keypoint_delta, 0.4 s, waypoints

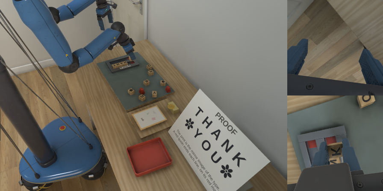R -71 727 1090, 29 92 25, 41 12 -90, 27. L -252 657 1365, 9 100 3, -44 7 -89, 94. Camera 817, 0 70 72, 100 0 0

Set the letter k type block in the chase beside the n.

R484511512509503477488497525 L500500500
